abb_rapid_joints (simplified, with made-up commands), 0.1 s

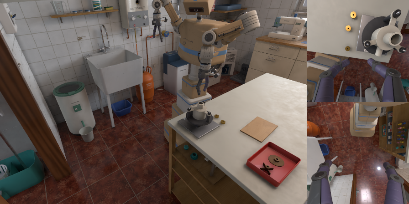R joints 147 0 -109 81 -84 58 75, 337 -83 387, 0 0 -100, 0 100 0, 126, tips 0 -74 146, 0 74 147. L joints -18 121 10 116 -66 21 -29, 297 481 179, 0 0 -100, 92 39 0, 45, tips 0 33 146, 0 -29 147. Torso joints 517. Base. Camera 898 1208 702, -30 -78 -55, -92 39 -5
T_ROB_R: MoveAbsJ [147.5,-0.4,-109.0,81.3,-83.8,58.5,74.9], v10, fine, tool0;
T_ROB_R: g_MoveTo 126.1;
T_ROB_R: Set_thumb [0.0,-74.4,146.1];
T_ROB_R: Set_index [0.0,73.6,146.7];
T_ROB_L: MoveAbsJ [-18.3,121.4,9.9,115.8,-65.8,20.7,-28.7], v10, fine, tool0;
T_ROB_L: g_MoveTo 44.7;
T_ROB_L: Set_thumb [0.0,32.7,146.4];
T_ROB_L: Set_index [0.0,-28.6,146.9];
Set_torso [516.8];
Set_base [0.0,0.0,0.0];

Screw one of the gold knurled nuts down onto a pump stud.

T_ROB_L: MoveAbsJ [-17.0,117.7,9.5,121.4,-67.2,16.5,-7.8], v300, fine, tool0;
T_ROB_L: g_MoveTo 40.6;
T_ROB_L: Set_thumb [0.0,28.7,146.4];
T_ROB_L: Set_index [0.0,-27.6,146.9];
Set_base [0.1,0.0,0.0];
